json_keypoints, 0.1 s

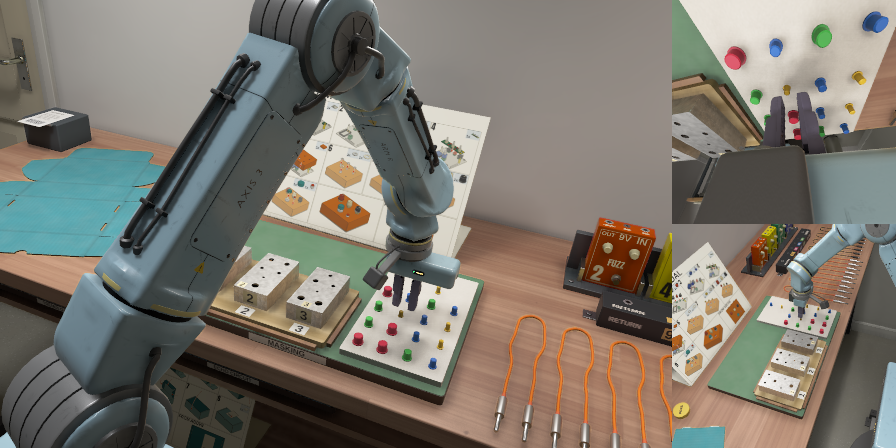R 523 -162 923, 0 0 -100, -1 -100 0, 14. Base. Camera -200 -325 1441, 82 32 -47, 39 -92 6
{"arm": {"points": [522.8, -162.9, 1043.3, 523.5, -145.6, 923.3, 523.3, -179.3, 923.2]}, "base": [0.0, 0.0, 0.000]}

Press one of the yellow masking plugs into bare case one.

{"arm": {"points": [522.8, -161.3, 1034.3, 523.2, -144.2, 914.3, 523.0, -177.9, 914.2]}}
